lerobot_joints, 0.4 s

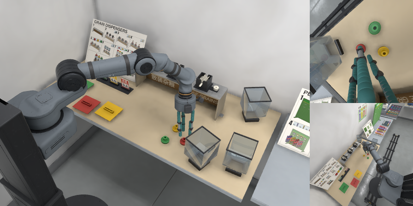R joints 8 30 83 49 -37 63 127, 531 -376 66, -22 -17 -96, -20 97 -13, 40. Torso joints 861. Base. Camera -335 -767 1164, 61 40 -69, 54 -84 -1
{"j1.pos": 8.4, "j2.pos": 30.0, "j3.pos": 82.9, "j4.pos": 49.1, "j5.pos": -36.6, "j6.pos": 62.7, "j7.pos": 126.6, "grip.pos": 31, "t1.pos": 861.0, "forward.pos": 0.0, "left.pos": 0.0, "turn_left.pos": 0.0}

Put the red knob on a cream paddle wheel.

{"j1.pos": 8.7, "j2.pos": 30.0, "j3.pos": 85.8, "j4.pos": 47.5, "j5.pos": -36.6, "j6.pos": 60.5, "j7.pos": 127.9, "grip.pos": 31, "t1.pos": 861.0, "forward.pos": 0.0, "left.pos": -0.2, "turn_left.pos": 0.0}
